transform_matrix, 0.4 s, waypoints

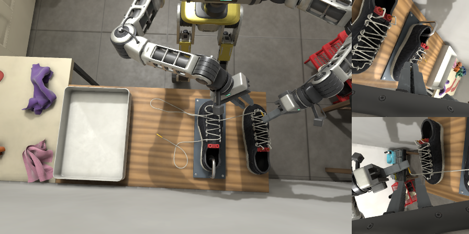R 500 84 1151, 23 71 -66, 23 -70 -67, 20. L 536 174 1089, 37 -54 -75, 20 -75 64, 3. Base. Camera 687 -129 1866, -18 -2 -98, -5 100 -1
right matrix: 0.943 0.235 0.234 0.500 -0.001 -0.705 0.710 0.084 0.332 -0.670 -0.665 1.151; gripper: 0.020
left matrix: 0.907 0.199 0.371 0.536 0.386 -0.746 -0.542 0.174 0.169 0.635 -0.754 1.089; gripper: 0.003
base: 0.000 0.000 0.000

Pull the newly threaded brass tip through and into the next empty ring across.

right matrix: 0.943 0.235 0.236 0.501 -0.003 -0.704 0.711 0.163 0.333 -0.671 -0.663 1.147
left matrix: 0.942 -0.231 0.243 0.537 0.007 -0.711 -0.704 0.198 0.335 0.664 -0.668 1.131; gripper: 0.000
